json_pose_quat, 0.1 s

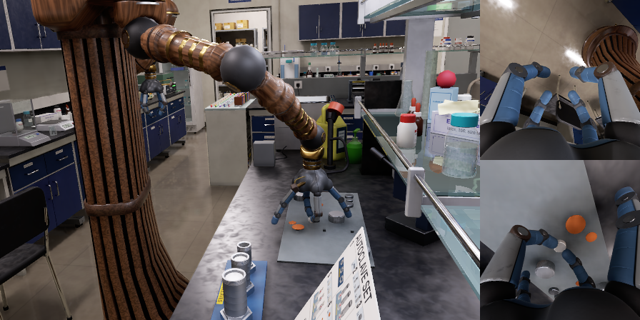R 592 -320 40, 0 0 -100, -6 100 0, 19, tips 0 -19 164, 127 0 171, 0 19 164, -126 0 171. L -55 636 283, 0 0 -100, 90 -43 0, 60, tips 0 40 179, 39 0 178, 0 -39 178, -39 0 178. Base. Camera 307 -1538 606, 4 96 -27, 100 -6 -4
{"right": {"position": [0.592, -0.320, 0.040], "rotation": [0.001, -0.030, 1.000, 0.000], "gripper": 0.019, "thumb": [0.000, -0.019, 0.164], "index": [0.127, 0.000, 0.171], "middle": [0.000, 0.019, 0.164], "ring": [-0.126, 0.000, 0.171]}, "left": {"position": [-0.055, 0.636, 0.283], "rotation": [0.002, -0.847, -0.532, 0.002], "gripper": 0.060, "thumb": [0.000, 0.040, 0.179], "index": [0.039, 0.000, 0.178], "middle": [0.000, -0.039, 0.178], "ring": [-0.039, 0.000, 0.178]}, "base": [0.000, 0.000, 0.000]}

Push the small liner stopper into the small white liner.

{"right": {"position": [0.572, -0.341, 0.062], "rotation": [0.000, -0.047, 0.999, 0.000], "gripper": 0.004, "thumb": [0.000, -0.005, 0.153], "index": [0.118, 0.000, 0.176], "middle": [0.000, -0.002, 0.148], "ring": [-0.118, 0.000, 0.175]}, "left": {"position": [-0.055, 0.636, 0.284], "gripper": 0.059, "thumb": [0.000, 0.040, 0.178], "index": [0.040, 0.000, 0.179], "middle": [0.000, -0.040, 0.179], "ring": [-0.040, 0.000, 0.179]}}
